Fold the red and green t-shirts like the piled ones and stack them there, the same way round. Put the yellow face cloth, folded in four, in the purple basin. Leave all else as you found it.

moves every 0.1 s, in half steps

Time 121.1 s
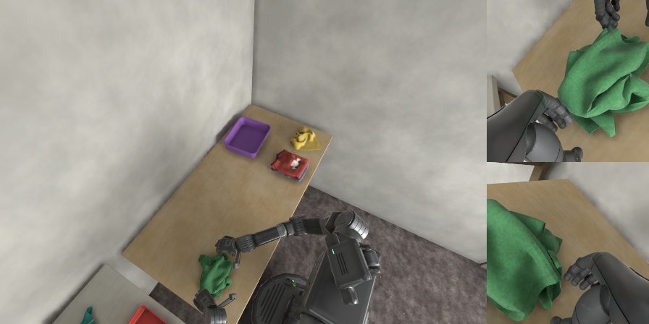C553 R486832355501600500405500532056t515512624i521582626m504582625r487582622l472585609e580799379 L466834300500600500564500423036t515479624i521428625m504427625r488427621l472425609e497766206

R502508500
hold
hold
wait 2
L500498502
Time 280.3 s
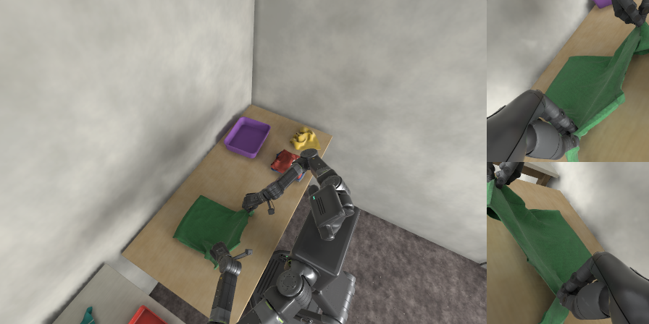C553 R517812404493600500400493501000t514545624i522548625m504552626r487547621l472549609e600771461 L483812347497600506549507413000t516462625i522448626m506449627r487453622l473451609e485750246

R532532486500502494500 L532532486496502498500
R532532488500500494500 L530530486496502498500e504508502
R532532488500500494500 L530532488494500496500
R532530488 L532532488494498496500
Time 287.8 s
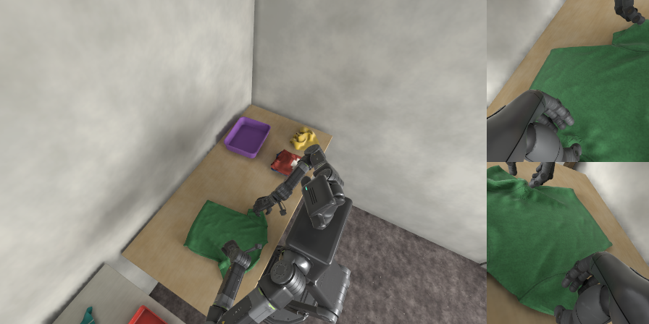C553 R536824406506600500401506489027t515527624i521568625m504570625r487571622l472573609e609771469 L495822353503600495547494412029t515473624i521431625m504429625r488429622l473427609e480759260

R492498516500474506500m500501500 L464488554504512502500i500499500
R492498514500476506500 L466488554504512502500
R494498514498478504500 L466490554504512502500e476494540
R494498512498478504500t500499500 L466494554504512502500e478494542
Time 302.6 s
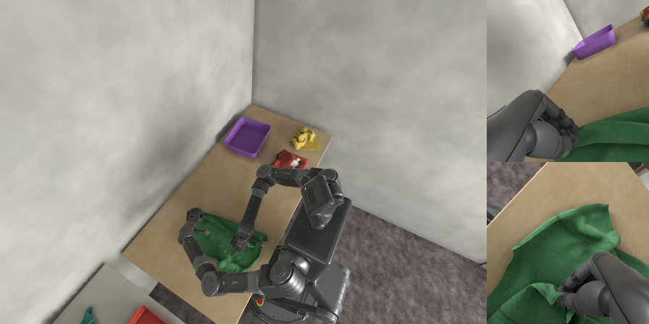C553 R509835369520586546447549431000t516541626i522554627m503550626r487547621l472549610e541772436 L448835410517591539499540408000t515461625i522447627m504448626r488453622l473451610e479781308

L502498504
hold
R502498502
hold
hold
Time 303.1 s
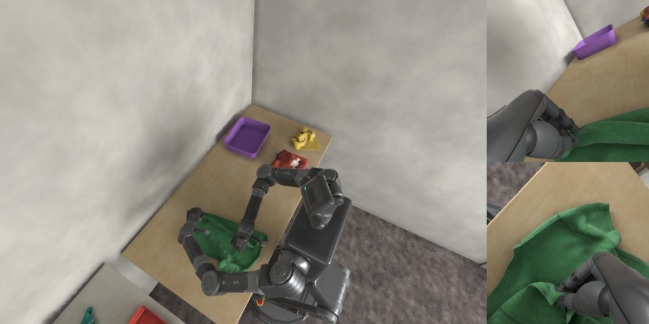C553 R509835369520586546447549431000t516541626i522554627m503550626r487547621l472549610e541772436 L448835410517591539499540408000t515461625i522447627m504448626r488453622l473451610e479781309

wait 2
R502498500 L506498508
R500500498 L508500518
R500500496 L508500522
R500500498 L508500520
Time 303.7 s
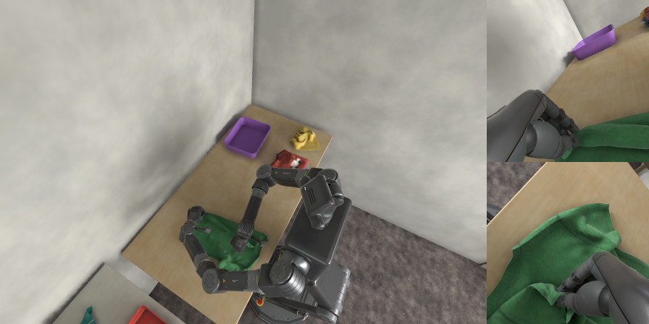C553 R509835368520586546447549431000t516541626i522554627m503550626r487547621l472549610e541772435 L449836413517590539499540408000t515461625i522447627m504448626r488453622l473451610e480781311

L506498512
hold
hold
hold
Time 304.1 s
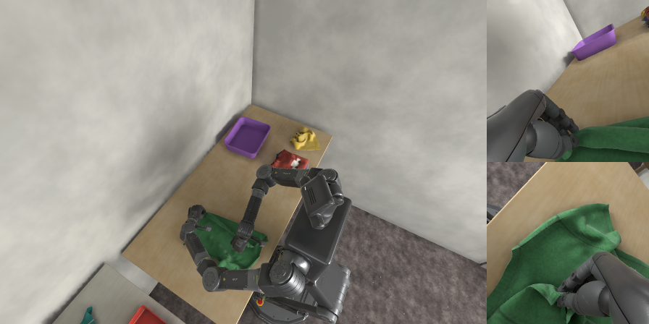C553 R509835368520586546447549431000t516541626i522554627m503550626r487547621l472549610e541772435 L450836414517591539499540408000t515461625i522447627m504448626r488453622l473451610e480781312

R502498500496500502500t503534484i497479491m502492495r500502501l500502500e502494508 L502498500496500502500t503467484i497520491m501508495r500498500l499498500
R502496500490500504500t501515494i498493497m501503499r500509501l499507501 L502498500490500504500t501485493i498506497m500498498r500493500l497490501
R502496500488500506500t499492498i499509498m500517501r500520502l499517501 L500496502488500506500t500507499i499490500m500489500r499483500l499481500
R504496500488500506500t499484499i499514499m500521502r500520500l500520500 L502498502490500506500t500515499i500485500m500485500r500480500l501480500
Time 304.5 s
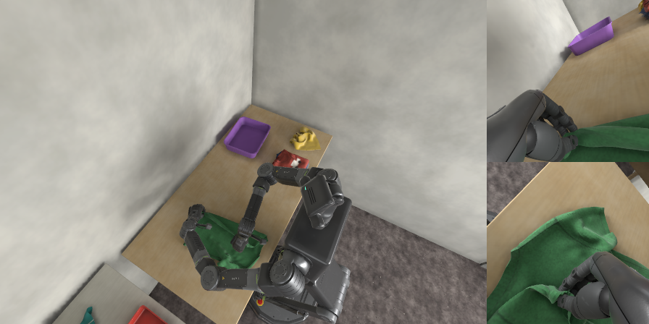C553 R509835368517590540446543428004t515540625i521558626m503559626r487560623l471560611e542772438 L449836414514593533498534406005t515462624i521443626m504442625r487443622l471438610e479779313

R504496500488500504500t500480498i499513498m501517499l501513499 L502496502490500506500t500518500i500483500m500486500
R502496498490500504500t500485500i500510500m501507499 L502496500488500504500i500490499r500491500
R502496500490500504500t500495500i500503500l501504499 L502494500488500504500t500504500i500497499
R502496500490500504500m500499500 L502496500490500504500
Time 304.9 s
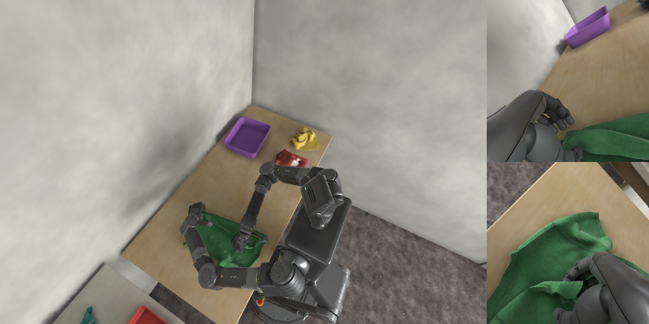C553 R509835368514593533445535425032t515523624i521570625m504570625r487570622l472570609e545773441 L449835414511596525497526403032t515477624i521430626m504430625r487430622l473429610e477775313

R502496500494500504500 L502496500494500504500t500498500i500501500m500501500
Lm500501500
L502498500
hold
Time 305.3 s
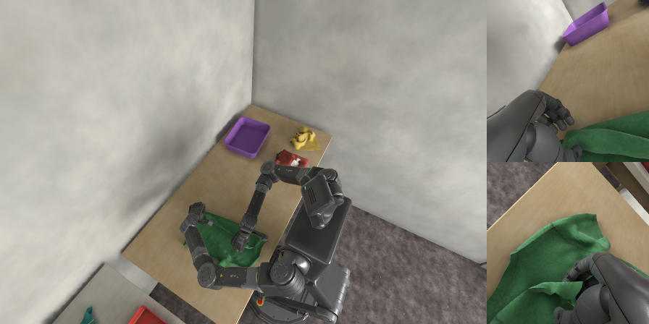C553 R509835367513594532444533424031t515524624i521569625m504570625r487570622l473572609e546773442 L449835414509597524497524403030t515476624i521431626m504431625r487430622l473429610e476774314

R502500500496500500500 L502498500498500500500
R500502500486500504500 L502500496490500504500
R500504500474500510500 L502502492482500508500
R498504498470500512500 L500502490476500510500
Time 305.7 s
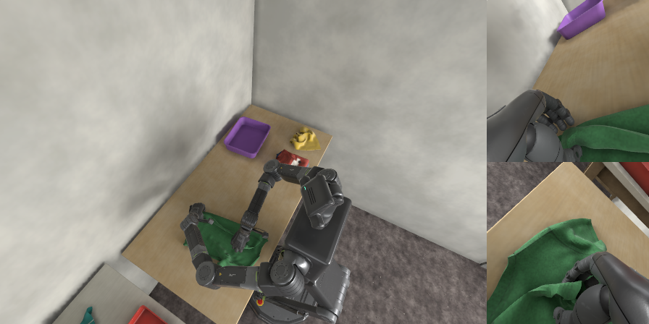C553 R508836367509598519443521421031t515524624i521569625m504570625r487570622l473572609e551775446 L449836412506599515496515401030t515476624i521431626m504431625r487430622l473429610e475772314

R496502494468500512500 L500500488474500510500
R492502490468500514500 L498500488474500510500e484464518
R492502488470500514500 L496500486476500510500
R488500482476500510500 L494498480482500508500
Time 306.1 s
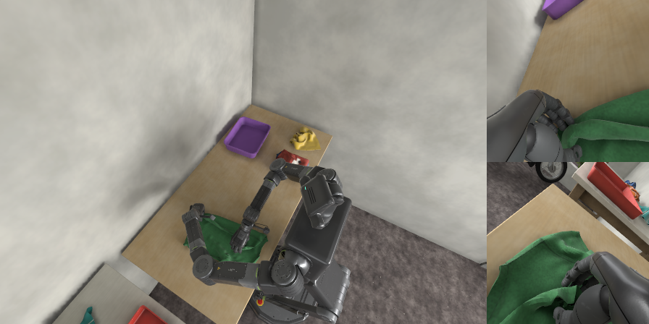C553 R506836363499600497442497418031t515524624i521569625m504570625r487570622l473572609e560780450 L448837409498600497496497400030t515476624i521431626m504431625r487430622l473429610e471765317

R482498476484500506500 L496496476490500504500
R480498468490500504500 L494498474494500502500
R480498464492500504500 L492498474496500502500
R480498464492500504500 L492498474496500502500
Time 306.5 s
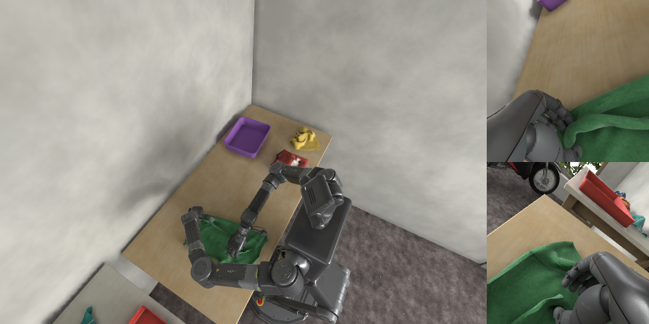C553 R501836357496599489443489419031t515524624i521569625m504570625r487570622l473572609e559782447 L446837403497600492496492400030t515476624i521431626m504431625r487430622l473429610e470763315

R480498468 L494496474
R482490472504502498500 L494486472502500498500
R484480476512502496500 L494478470510500496500
R486472482514500494500 L494470470512500496500
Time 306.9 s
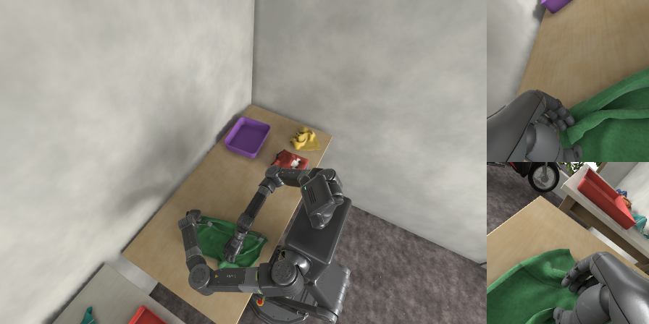C553 R497834351498600493442493419031t515524624i521569625m504570625r487570622l473572609e553782441 L444834397498600496496496400030t515476624i521431626m504431625r487430622l473429610e469763308

R488468490514500494500e460470482 L496468472510500496500
R492468502510506496500e474476494 L498468472506498496500
R496470514506514500500 L500472470504494498500
R498472526502516500500 L502476470502492500500
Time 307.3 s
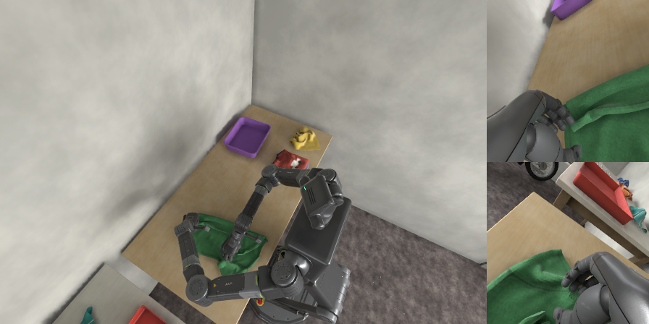C553 R495828352500600500437500423031t515524624i521569625m504570625r487570622l473572609e548778439 L443828391500600500499500400030t515476624i521431626m504431625r487430622l473429610e468761298

R498474532500514500500 L504478470500494500500
R498478536500512500500 L504482470498494500500
R498480536500512500500 L504482472500494500500e498482470
R498480536500512500500 L504482474500496500500
